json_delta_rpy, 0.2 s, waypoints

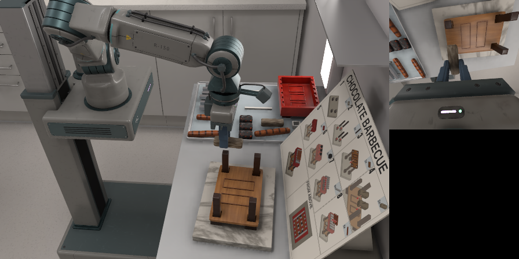R 483 -342 1037, 0 1 -100, -10 -99 -1, 21. Base. Camera 521 -1031 1637, -12 76 -63, 99 12 -5

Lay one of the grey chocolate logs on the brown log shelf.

{"arm": {"position": {"x": 14.6, "y": -52.2, "z": 9.9}, "rotation": {"roll": -0.1, "pitch": 0.0, "yaw": 0.5}, "grip": 0.00}}
